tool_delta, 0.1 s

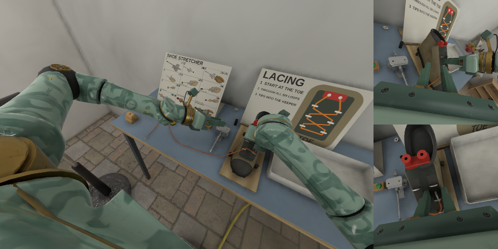R 281 438 327, 30 83 47, 85 -1 -52, 26. L 126 380 378, 92 37 14, 28 -38 -88, 24. Base. Camera 572, 0 72 69, 100 0 0

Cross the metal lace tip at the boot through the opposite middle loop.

R500500501500500500474 L500500500 B500500500
